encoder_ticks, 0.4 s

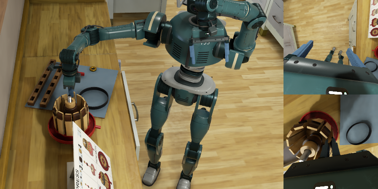R joints 80 61 -64 76 -99 105 81, 504 -446 1123, 0 0 -100, -93 -37 0, 9. L joints 153 3 -128 53 -46 111 -139, 459 126 1473, 18 29 -94, 20 -95 -26, 110. Torso joints 502. Base. Camera 1561 210 2239, -71 -22 -67, -35 93 7
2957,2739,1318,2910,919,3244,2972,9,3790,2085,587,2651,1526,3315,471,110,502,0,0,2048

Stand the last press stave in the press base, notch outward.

2940,2742,1316,2914,918,3225,2972,0,3789,2085,587,2651,1526,3315,470,110,502,0,0,2048
